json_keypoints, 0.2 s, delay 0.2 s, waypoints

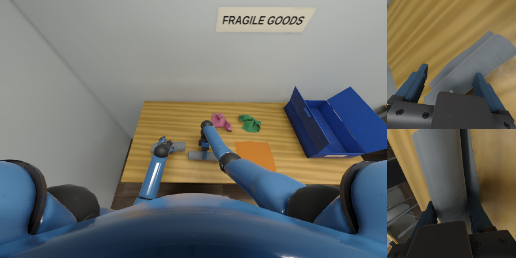R 426 -76 33, -56 4 -83, 82 -7 -56, 55. L 488 176 99, 61 5 -79, -61 -60 -51, 84. Base. Head 0 58. Camera 98 0 902, 53 0 -85, 0 -100 0
{"right": {"points": [492.8, -81.4, 132.3, 394.4, -73.7, 54.3, 456.6, -79.0, 11.8]}, "left": {"points": [414.8, 169.8, 193.7, 455.7, 144.1, 72.1, 519.8, 207.2, 125.1]}, "base": [0.0, 0.0, 0.000], "head": [-0.001, 1.011]}

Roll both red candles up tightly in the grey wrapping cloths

{"right": {"points": [491.1, -81.1, 128.9, 396.5, -73.9, 48.2, 451.8, -78.6, 10.8]}, "left": {"points": [406.8, 169.3, 193.5, 435.2, 154.6, 66.6, 513.9, 194.2, 122.6]}, "base": [-0.1, 0.3, 0.000]}
